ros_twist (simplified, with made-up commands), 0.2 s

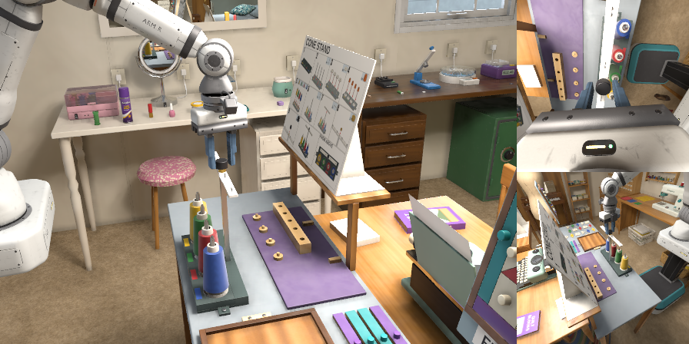R 569 -163 276, -1 0 -100, -99 -14 1, 34. Camera 355 -1150 671, 27 88 -39, 95 -30 -3

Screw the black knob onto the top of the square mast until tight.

twist: {linear: {x: 0.001, y: 0.000, z: -0.001}, angular: {x: 0.04, y: -0.02, z: 2.07}}
gripper: {position: 0.034}
